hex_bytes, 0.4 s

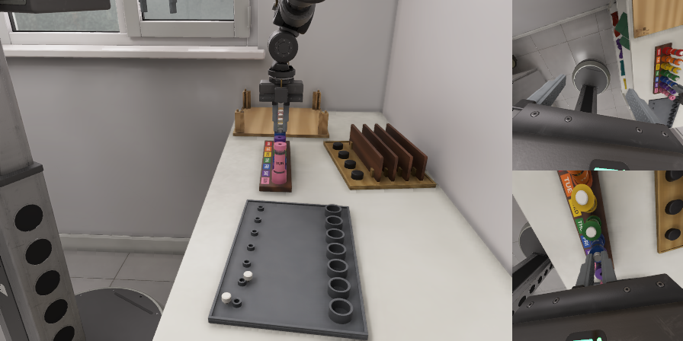R 65 336 996, 0 100 0, 100 0 -6, 13. L -297 55 1279, 0 100 0, 85 0 -52, 110. Camera 473, 0 42 91, 100 0 0

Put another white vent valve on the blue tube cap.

8048027C37FD808800BDB800800800800800800000
